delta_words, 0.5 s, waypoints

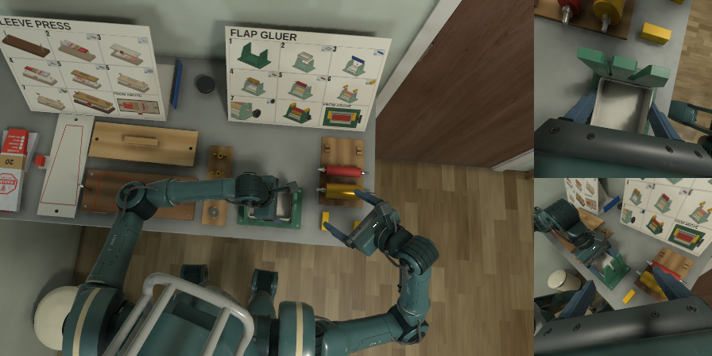R 190 916 142, -55 64 53, 70 1 71, 100. L 40 1090 185, 37 93 -3, -8 0 -100, 83. Base. Camera 1122, 1 97 23, 100 -1 0

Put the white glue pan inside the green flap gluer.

R right 0 L open 15
